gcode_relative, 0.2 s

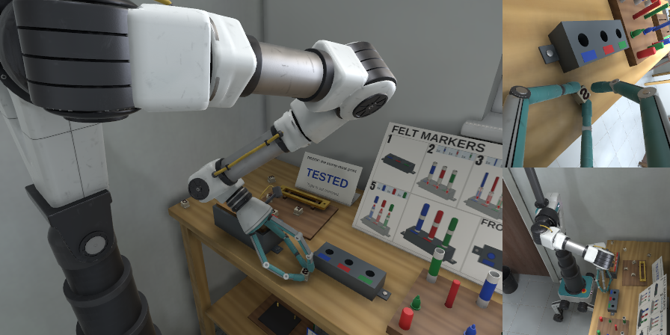R 351 -245 23, 18 -74 -64, -77 -51 38, 20, tips 0 -16 200, 13 7 199, -15 10 200. Camera -90 -539 568, 62 63 -47, 70 -72 -5

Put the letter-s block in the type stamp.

G91 G1 X0.0 Y-0.2 Z0.4 A0.0 B0.0 C0.0 S0.0
M100 (thumb) 0.0 6.7 -1.8
M100 (index) -8.7 -4.5 -2.2
M100 (middle) 7.7 -5.3 -2.9
